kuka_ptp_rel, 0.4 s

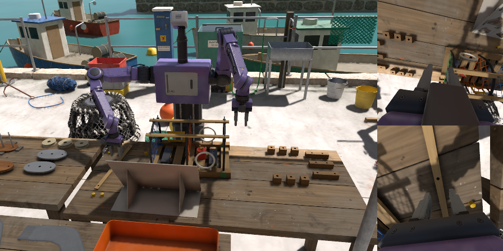R joints 113 72 34 114 65 66 29, 401 -360 64, -1 1 -100, -12 -99 -1, 44. L joints 159 1 -16 101 24 -68 1, 489 350 347, 0 0 -100, 0 -100 0, 38. Torso joints 831. Base. Camera 1839 289 1033, -88 -13 -46, -13 99 -2

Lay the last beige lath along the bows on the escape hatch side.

R: PTP_REL {A1 -0.11, A2 -0.13, A3 -0.02, A4 -0.12, A5 0.14, A6 -0.20, A7 0.04}
L: PTP_REL {A1 0.01, A2 -0.10, A3 0.06, A4 0.00, A5 0.03, A6 -0.04, A7 0.10}
